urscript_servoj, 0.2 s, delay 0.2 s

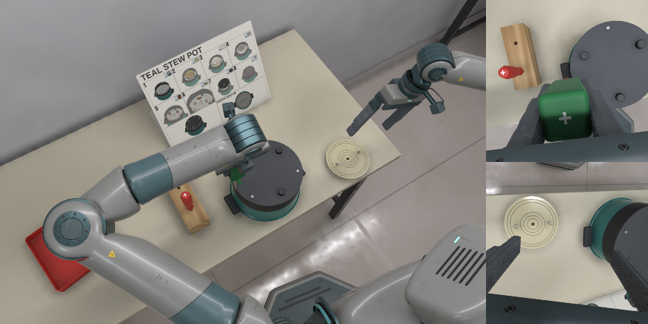R joints 85 59 -76 120 -77 82 -118, 511 -228 267, 0 34 -94, 0 94 34, 128. L joints 107 43 -91 128 -86 91 -89, 511 183 322, 21 2 -98, 11 -99 0, 42. Torso joints 747. Base. Camera 121 308 1227, 40 -15 -91, -36 -93 0
servoj([1.4918, 1.0304, -1.3217, 2.0991, -1.3507, 1.4378, -2.0660]) # right
rq_move(0) # right
servoj([1.8730, 0.7576, -1.5849, 2.2347, -1.4968, 1.5899, -1.5558]) # left
rq_move(172) # left
set_torso([0.747])
set_base([0.000, 0.000, 0.0000])

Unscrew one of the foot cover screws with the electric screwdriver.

servoj([1.4928, 1.0302, -1.3213, 2.0995, -1.3503, 1.4384, -2.0652]) # right
servoj([1.8320, 0.7010, -1.5456, 2.3234, -1.4988, 1.5006, -1.9309]) # left
rq_move(192) # left
set_base([0.000, 0.000, 0.0001])
